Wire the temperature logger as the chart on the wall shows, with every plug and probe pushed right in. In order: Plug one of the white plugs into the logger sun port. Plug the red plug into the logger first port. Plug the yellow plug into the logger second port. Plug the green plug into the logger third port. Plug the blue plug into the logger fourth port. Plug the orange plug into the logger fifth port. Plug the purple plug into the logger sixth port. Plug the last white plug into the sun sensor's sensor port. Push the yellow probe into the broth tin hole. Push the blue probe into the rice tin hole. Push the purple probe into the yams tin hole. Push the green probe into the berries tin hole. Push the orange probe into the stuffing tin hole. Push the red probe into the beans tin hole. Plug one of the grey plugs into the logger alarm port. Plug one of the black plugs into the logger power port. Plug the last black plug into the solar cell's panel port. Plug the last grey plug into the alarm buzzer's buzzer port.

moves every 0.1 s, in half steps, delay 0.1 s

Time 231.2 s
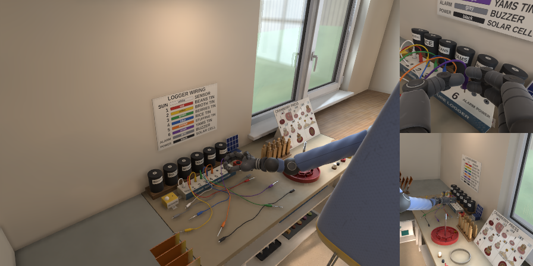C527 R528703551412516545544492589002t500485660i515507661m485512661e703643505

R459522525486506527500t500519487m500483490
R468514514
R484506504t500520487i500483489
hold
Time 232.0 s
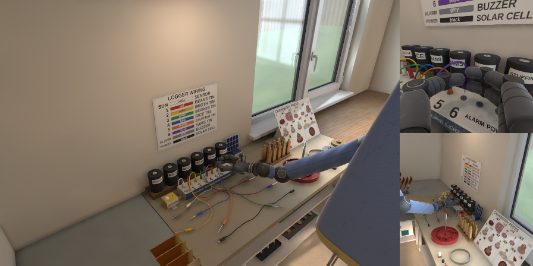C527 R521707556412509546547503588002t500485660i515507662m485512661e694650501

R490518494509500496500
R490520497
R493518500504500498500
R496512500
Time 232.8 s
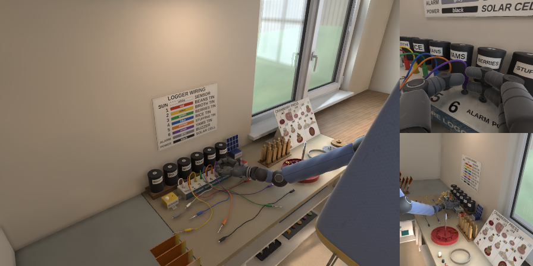C527 R519714556412507547547498588002t500485660i515507662m485512661e689653499

R499510497
R500514496
R500514496502500501500
R502514497
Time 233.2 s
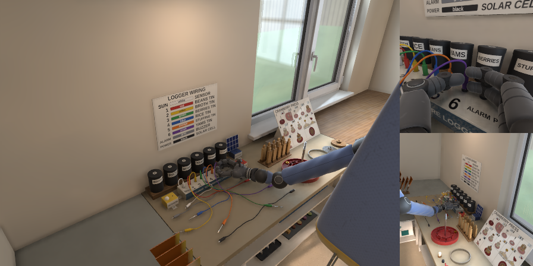C527 R519715556412506547547497588002t500485660i515507662m485512661e688654498

R505514496501500503500
R505516496
R503512495
R501510494499500497500
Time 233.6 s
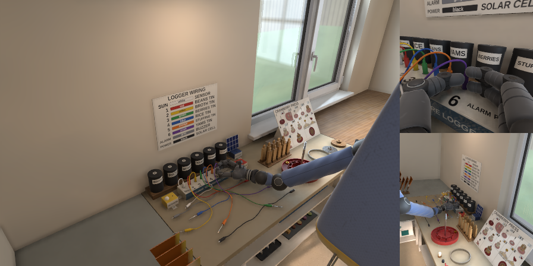C527 R520717556412505547547498588002t500485660i515507662m485512662e688656497

R498510492499500495500
R497510493497500493500
R499512495
R500512496498500496500
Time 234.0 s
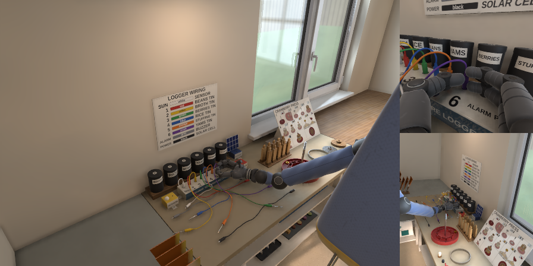C527 R519717556412507547547498588002t500485660i515507662m485512662e688655498

hold
R500512496
hold
hold
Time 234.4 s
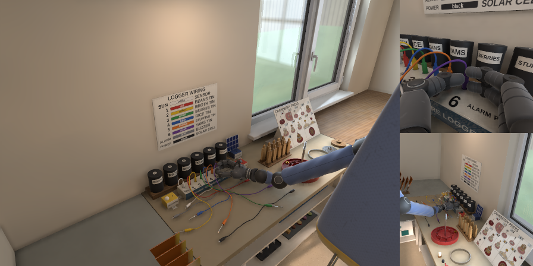C527 R519717556412508547547498588002t500485660i515507662m485512662e688654498

R498506496t500518488i500485490m500484491
R498500496t500508494i500496494m500494494
R498498496500500500500t500495500i500510498m500506498e498496503
R500498496t500492499i500512498m500510498
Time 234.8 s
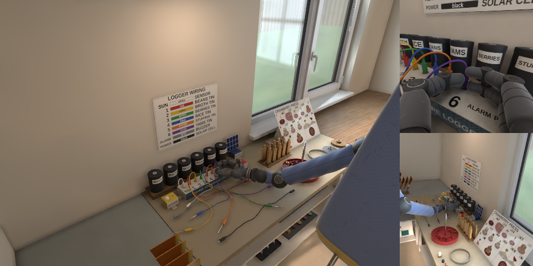C527 R519717556412509547547498588003t500486659i515510660m485513660e688654499

R511496490t500490500i500514500m500510500
R523494486i500509501m500509501
R536492479t500498499i500504500m500506500
R543488475502500497500m500501500
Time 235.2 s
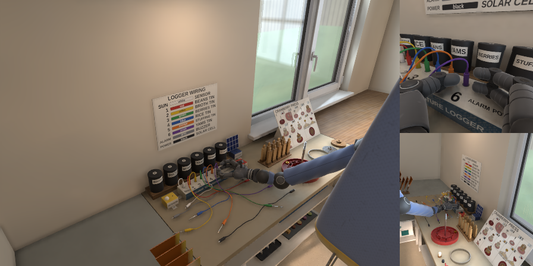C527 R524716553412509547547498588024t500476659i515522660m485524660e693653498

R545486468512498484500t500501500i500499500m500498500e549468515
R538484464524494468500e548448533
R522478460537488454500e537438543
R505472454547482444500e521434550
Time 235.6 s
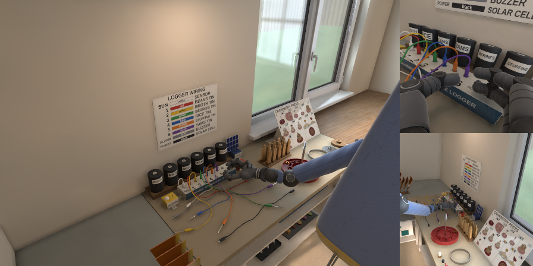C527 R532713546413520546540474588022t500477658i515522660m485522660e703644503

R486468454558476439500e498432555
R473468456561472437500e478432557
R464470459561466437500e462430559
R457472463559462437500e450428561
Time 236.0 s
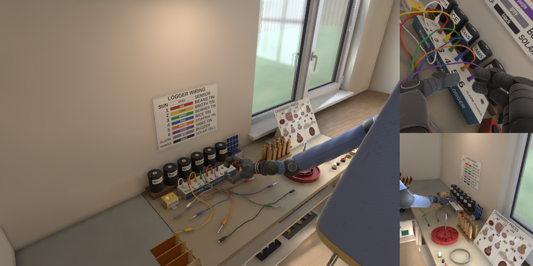C527 R528708537418539542501427569022t500477658i515521660m485522660e700630515

R454474463558458439500e439426559
R454476463555454440500e428422557
R454480463554450441500e419420554
R454484461551448442500e407418549
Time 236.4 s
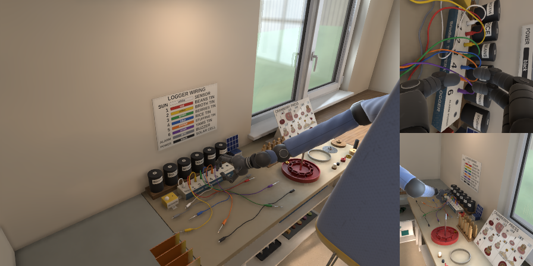C527 R519704529426556537450417525022t500477658i515521660m485522660e685615526

R452488459548444443500e399416544
R451490461547440444500e387414537
R453492462545436445500e378414529
R452494459542434446500e371414520
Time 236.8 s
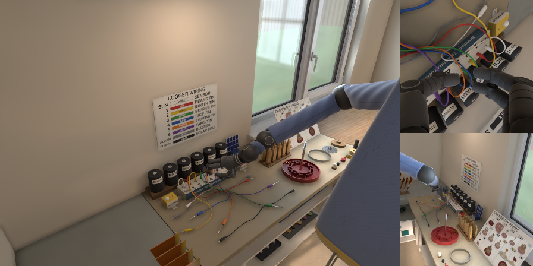C527 R510703521436571530423444468022t500477658i515521660m485522660e662598534

R452496459540430449500e366414510
R453496462536428452500e363414499
R454498461532426454500e365418489
R452498459530424455500e364422479
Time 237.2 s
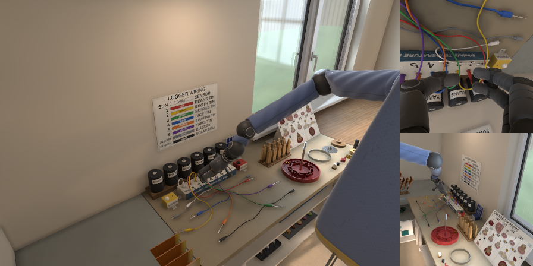C527 R500704513449584521443485419022t500477658i515521660m485522660e635580535

R452498459527420458500e362422469
R452498459524418461500
R453500462520416463500
R454506463517416464500
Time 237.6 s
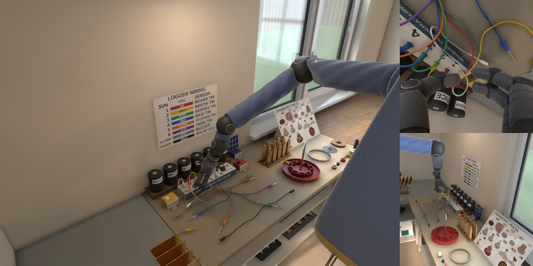C527 R491705505465593511500512401022t500477658i515521660m485522660e608565527

R455512462514414469500e378460436
R457518463510414471500e382470429
R461524467504418474500e394488427
R464530471500424477500
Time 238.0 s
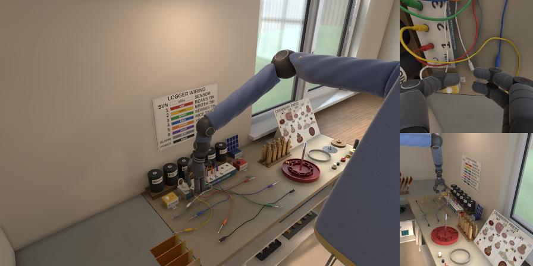C527 R482710498483598501562511423022t500477658i515521660m485522660e583558513

R469538474496436479500e418540430
R474542477494452483500e440566441
R481536481496474491500e464572462
R486528485499492497500e489562479
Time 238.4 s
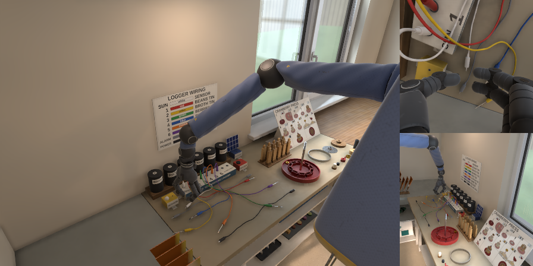C527 R477718493496600493587500450022t500477658i515521660m485522660e571568501

R493514491e495542490
R499504497
hold
hold
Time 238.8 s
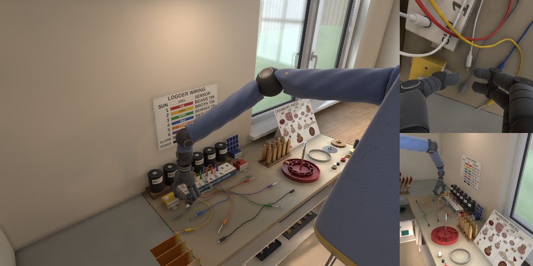C527 R476720492496600493587500450022t500477658i515521660m485522660e571572501

hold
hold
R507510509497500493500e490530485
R512524519493500489500e485554475
R513532524494500487500e481566465
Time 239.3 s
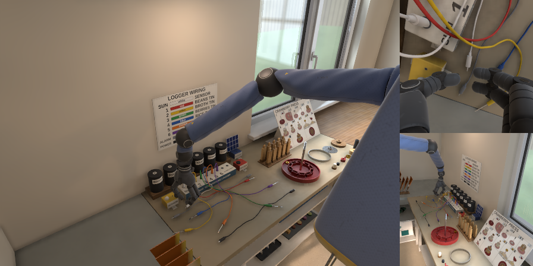C527 R477722494499600491587496450022t500477658i515521660m485522660e570577499

R513532524494500487500e476566458
R512536514t500498501e479566462
R507538504t500498501e487562467
R503526502e491542476
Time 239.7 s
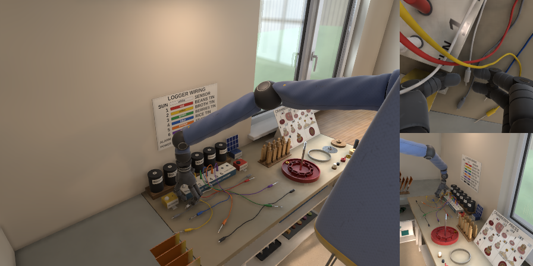C527 R479729498506599487586488451022t500477658i515521660m485522660e568589494

R503518499
R502508497
R500502496501498498500
Rt500500501
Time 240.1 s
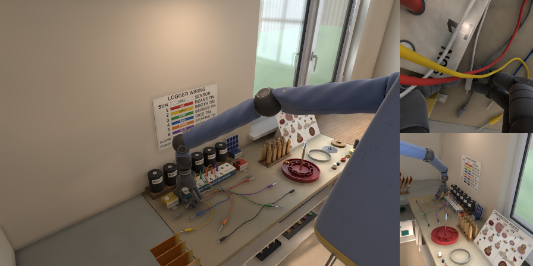C527 R479733499506599487586489450022t500477658i515521660m485522660e568592493

Rt500504501i500496500m500496500
Rt500505501i500495500m500495500
Ri500495500m500495500
R503500495t500503501i500495500m500495500
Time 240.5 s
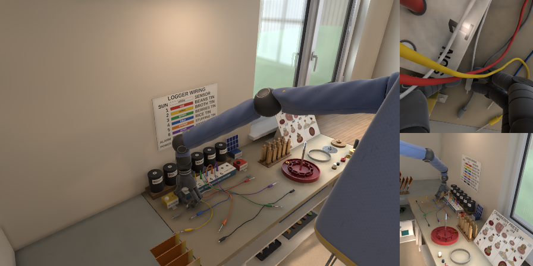C527 R479733499506599487586489451014t500481658i515518660m485518660e568592492

Rt500502501i500495500m500495500
Rt500503500i500495500m500495500
Rt500503500i500495500m500495500
Rt500504500i500495500m500495500
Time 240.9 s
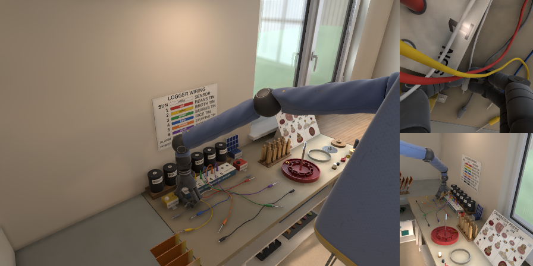C527 R479733499506599487586488451006t500484658i515512660m485513660e568592492

Rt500499501i500495500m500500499
Rt500500499i500498499m500498499
Rt500503498i500497498m500496498
hold
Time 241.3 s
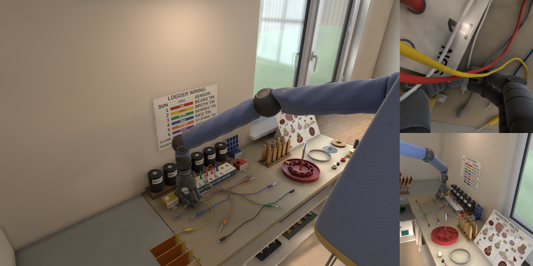C527 R479733499507599487586488451004t500484658i515510661m485512660e568592492

hold
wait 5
Rt500506497i500495497m500495497
R501496498m500494497
R501496498500500500500t500507497i500494497
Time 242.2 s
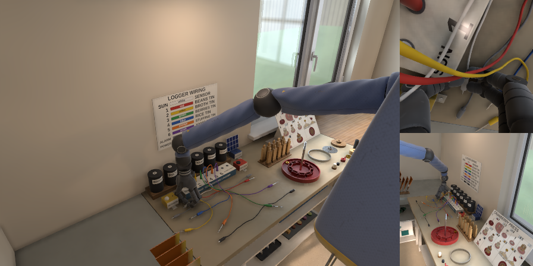C527 R479733499506599487586488451003t500485658i515510660m485511660e568592492

R500496496
R496496488t500508496i500494497m500493497
R490494478
R483490466t500509495i500493496m500492496
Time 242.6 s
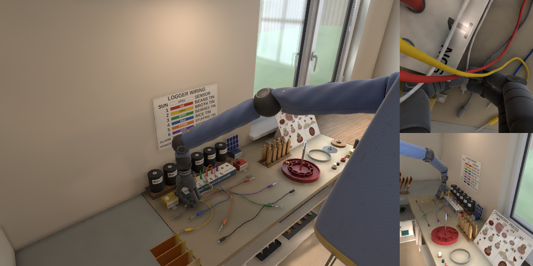C527 R479733498506599487586488450002t500485658i515510660m485511660e568591493

R478484459
R476476455
R476470455503492499500t500510494i500491496m500490495
R477464456511506502500
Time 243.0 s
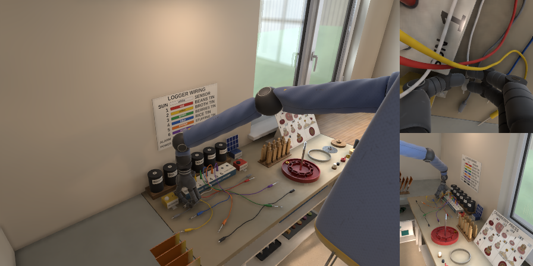C527 R479729496504599486583489445002t500486659i515510660m485512661e570590495

R479460457518524506500t500510493i500490495m500488494
R488464465520544510500t500511493i500489494m500487494
R501466479520564514500
R508466484515576518500t500513492i500489494
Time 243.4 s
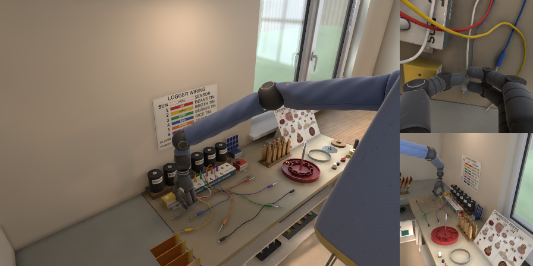C527 R474722488495600498565501424001t500486659i515509660m485511661e577587503

R507470481508582521500m500487493e550526533
R506472475505584526500e547534526
R503472472503586530500t500514490i500488493m500486492e546540521
R501474471499588532500e545546515
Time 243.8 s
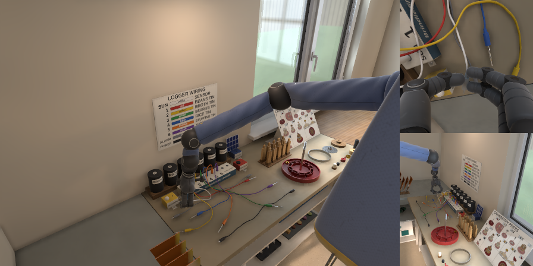C527 R476716485480597512507514401001t500486659i515509660m485511661e589594510

R501476471494588536500e543556510
R502474469492586540500t500516490i500487493m500485492e545562506
R505474473490586543500e545570499
R502472473487584548500e548576494
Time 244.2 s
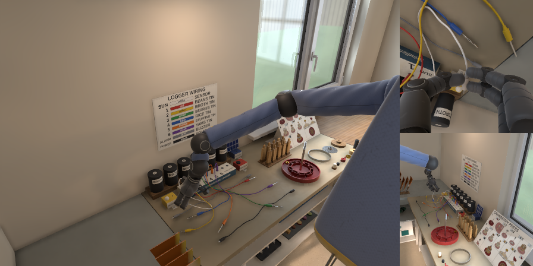C527 R476710479466590526442502418001t500486659i515509660m485511661e598606511

R501474475483582551500t500517488i500486491m500484490e551582489
R500476488481578554500e557580490
R496482507479576558500t500518488i500485491m500483490e567570498
R495488520476570560500e561534511
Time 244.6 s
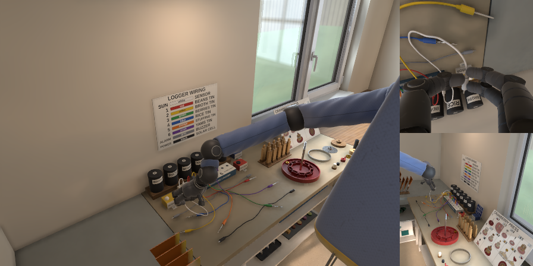C527 R475704476453579539413464467001t500486659i515508660m485511661e609623509

R493494526476564560500t500519487m500482490e548502524
R492494525474558559500e532480528
R492498525474552559500
R492496525473546561500
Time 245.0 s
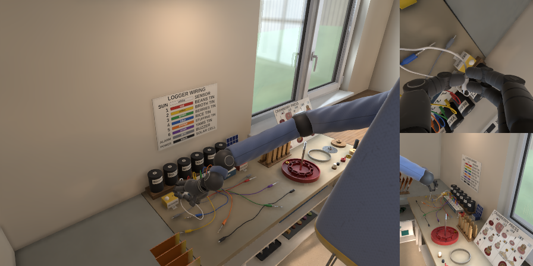C527 R473703482443566550432428518001t500486660i515508660m485511661e617624512

R492498525472544562500e488450523
R491498527469542563500e473454514
R486502527468538565500e464466502
R485504528467536567500e460482490
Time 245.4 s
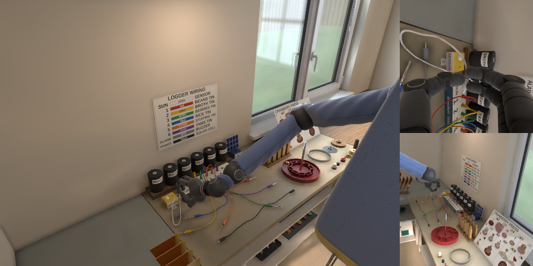C527 R471702488435551557481417552001t500486660i515508660m485511661e613617515

R485504526465536570500e458502477
R482506526462534575500e462528463
R480510525460530579500e469554451
R480512525463524578500e478570443
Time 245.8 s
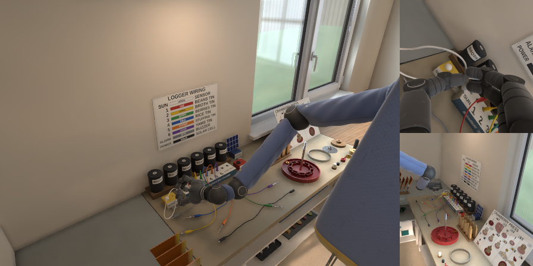C527 R468704495429533563537441572001t500486660i515507660m485511661e606622508

R478512522469518570500e489588433
R476514521478512559500e509604424
R477514519489506545500e514596427
R480514521497504524500
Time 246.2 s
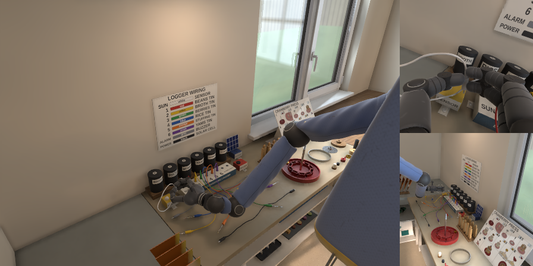C527 R462706500426513566564483575001t500486660i515507660m485511661e607641494

R482512517
R488506509
hold
hold
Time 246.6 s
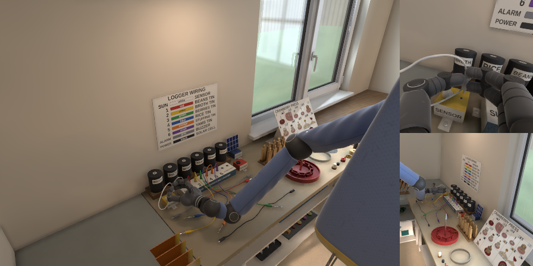C527 R459708503426508567566488574001t500486660i515507660m485511661e607644491

hold
hold
hold
hold
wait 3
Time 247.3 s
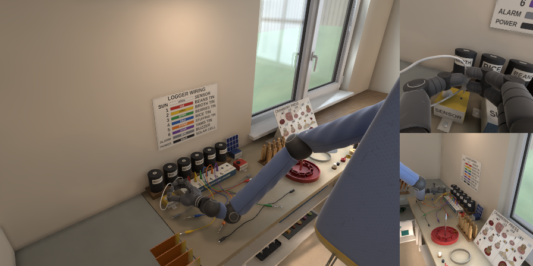C527 R459708503426508567566488574001t500486660i515507660m485511661e607644491

hold
hold
hold
hold
R497500498500500504500
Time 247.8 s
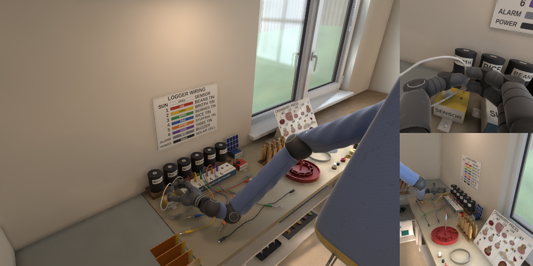C527 R459708503426508567566488574001t500486660i515507660m485511661e607644491

R496504500499498509500
R495510501492498502500
R495514504484500492500e516494519
R495514504486500492500
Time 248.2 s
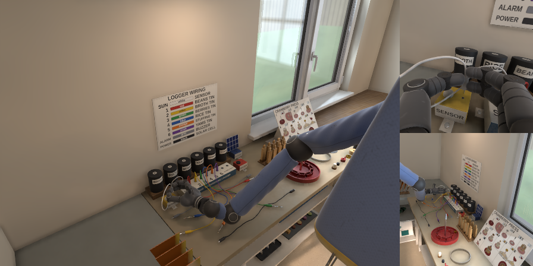C527 R458711504426512566566493575001t500486660i515508660m485511661e608644491

R495514501
R496512500
R497510498
R499508497
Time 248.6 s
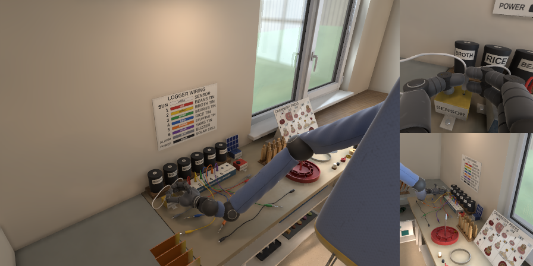C527 R457714504426515566566494575001t500486660i515507660m485511661e608646491

R502508497e507516488
R503510495e510524483
R504512493e511524481
R504516493
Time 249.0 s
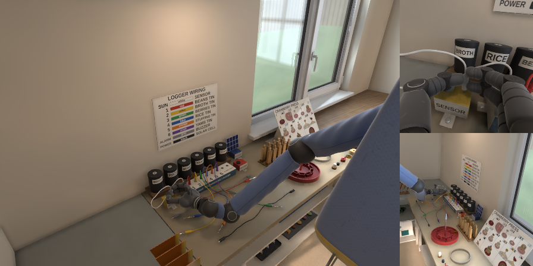C527 R458716504426515566566494575001t500486660i515507660m485511662e610649488

R504516493
R506518494
R506518494
R506512494t500520486i500485491m500482489
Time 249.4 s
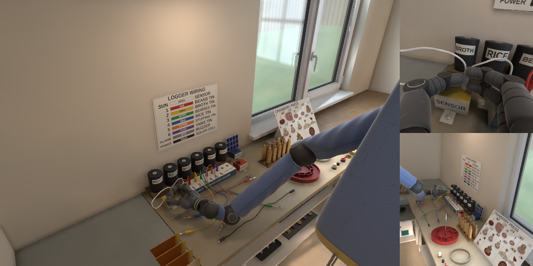C527 R458717504426514566565494575001t500486660i515507660m485511662e611650487

R505512491
R502512492
R501514491
R500514493
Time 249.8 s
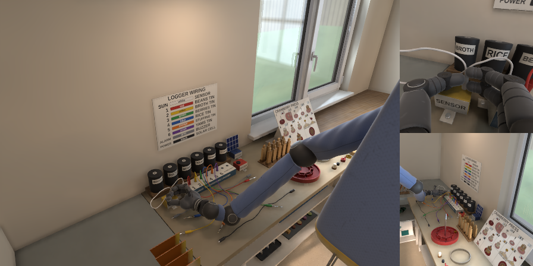C527 R458717504426514566566494575001t500486660i515508660m485511662e611651486

hold
R500514496
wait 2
R500506496t500518488i500487492m500484490
R499498497500500500500t500507494i500498496m500494494
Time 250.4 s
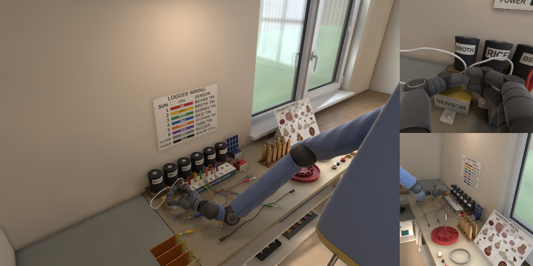C527 R458717504426514566566494575001t500486660i515508660m485511662e611651486

R500498496t500495499i500510499m500506497
R501498494t500491499i500514500m500511498
R510494487t500490500i500514501m500511499e501496505
R518492483i500508501e507496509
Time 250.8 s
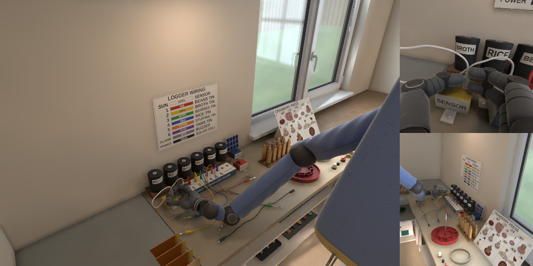C527 R458718503426514565565495575014t500480659i515517659m485517659e611651487

R525492478t500498500i500502501m500503501e512500507
R531492476m500500501e516502508
R532490477i500499500e518502509
R532488477502500501500m500499500e518502509
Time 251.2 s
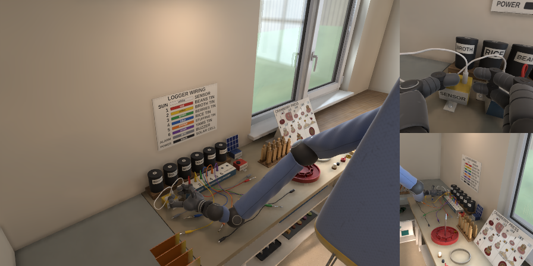C527 R464716499426515565565494575023t500476659i515522661m485522660e615650490

R534488478e518502509
R535490481502500497500e519498511
R534488478507496481500e517480529
R532484477515492463500e516460547
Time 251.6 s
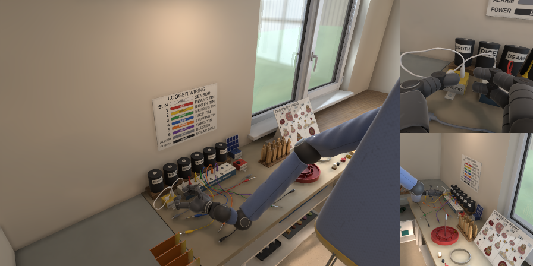C527 R472714495426516565565492576022t500477659i515522660m485522660e619648494

R530482478525486447500e511442560
R529484475532480435500e505426566
R527482474540472426500e505416569
R525482473545466422500
